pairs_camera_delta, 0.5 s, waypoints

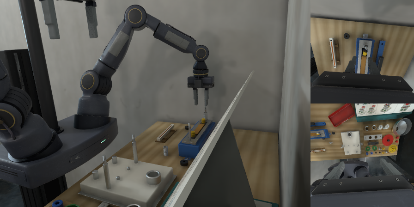R -183 -162 525, 7 96 26, -44 26 -86, 110. L 210 -4 1047, 7 96 26, 89 6 -45, 35. Base. Camera 445, -7 -96 -26

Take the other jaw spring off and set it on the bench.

R: position x=+0 y=+0 z=+0 rotation rx=+0.0 ry=+0.0 rz=+0.1 | L: position x=+29 y=+56 z=+39 rotation rx=+0.0 ry=-0.5 rz=-0.4 | base forward=+0 left=+0 turn_left=+0.0
